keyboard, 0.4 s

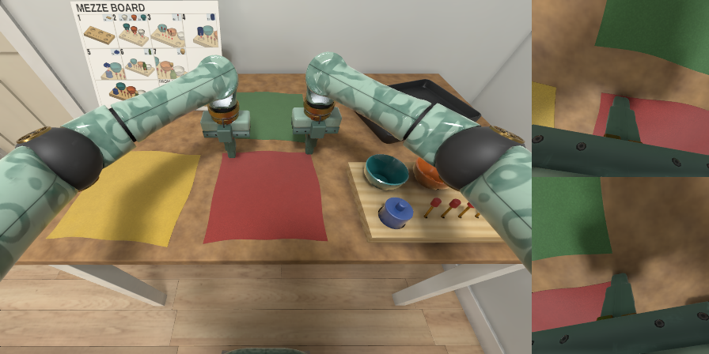R 121 427 437, 0 100 0, 100 0 2, 0. L -94 427 423, 0 100 0, 100 0 1, 0. Base. Head 0 52. Camera 440, 0 78 62, 100 0 0

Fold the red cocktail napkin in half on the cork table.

R> r4 z2 L> r4 w1
